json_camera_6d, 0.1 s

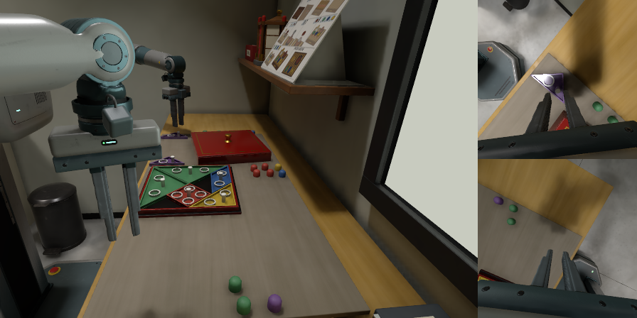R -181 108 425, -4 92 40, -90 14 -41, 22. L -282 -166 1256, -4 91 40, 55 -31 77, 28. Base. Camera 1247, 4 -92 -40
{"right": {"position": [-0.181, 0.108, 0.425], "rotation": [0.429, 0.376, -0.821, -0.903, 0.138, -0.408], "gripper": 0.022}, "left": {"position": [-0.282, -0.166, 1.256], "rotation": [-0.832, -0.256, 0.493, 0.554, -0.315, 0.771], "gripper": 0.028}, "base": [0.000, 0.000, 0.000]}

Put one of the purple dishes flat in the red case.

{"right": {"position": [-0.181, 0.108, 0.425], "rotation": [0.429, 0.375, -0.822, -0.903, 0.138, -0.408], "gripper": 0.022}, "left": {"position": [-0.283, -0.165, 1.261], "rotation": [-0.832, -0.258, 0.491, 0.553, -0.319, 0.770], "gripper": 0.028}, "base": [0.000, 0.000, 0.000]}
